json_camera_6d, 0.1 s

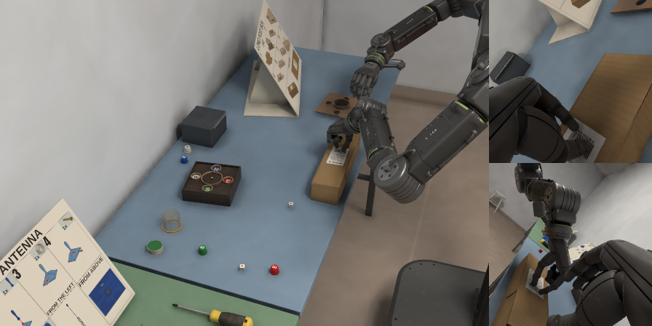R 373 -203 1899, -26 96 11, -42 -1 -91, 40, tips 13 13 105, 18 65 105, 3 66 105, -11 66 102, -23 67 92. L 289 -49 1843, 2 79 61, 70 43 -58, 4, tips 12 -28 104, 13 -52 106, 5 -37 62, -9 -34 56, -18 -33 50. Base. Camera 1920, -3 -80 -60
{"right": {"position": [0.373, -0.203, 1.899], "rotation": [0.872, 0.278, -0.403, -0.418, -0.008, -0.909], "gripper": 0.040, "thumb": [0.013, 0.013, 0.105], "index": [0.018, 0.065, 0.105], "middle": [0.003, 0.066, 0.105], "ring": [-0.011, 0.066, 0.102], "little": [-0.023, 0.067, 0.092]}, "left": {"position": [0.289, -0.049, 1.843], "rotation": [0.718, -0.433, 0.545, 0.695, 0.429, -0.577], "gripper": 0.004, "thumb": [0.012, -0.028, 0.104], "index": [0.013, -0.052, 0.106], "middle": [0.005, -0.037, 0.062], "ring": [-0.009, -0.034, 0.056], "little": [-0.018, -0.033, 0.050]}, "base": [0.000, 0.000, 0.000]}

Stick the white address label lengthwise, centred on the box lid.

{"right": {"position": [0.372, -0.203, 1.900], "rotation": [0.872, 0.277, -0.404, -0.418, -0.008, -0.908], "gripper": 0.040, "thumb": [0.013, 0.013, 0.105], "index": [0.018, 0.066, 0.105], "middle": [0.003, 0.066, 0.105], "ring": [-0.011, 0.066, 0.102], "little": [-0.023, 0.068, 0.092]}, "left": {"position": [0.288, -0.057, 1.837], "rotation": [0.719, -0.432, 0.545, 0.695, 0.429, -0.577], "gripper": 0.005, "thumb": [0.012, -0.027, 0.105], "index": [0.012, -0.052, 0.105], "middle": [0.005, -0.037, 0.063], "ring": [-0.009, -0.034, 0.056], "little": [-0.017, -0.033, 0.050]}, "base": [0.000, 0.000, 0.000]}
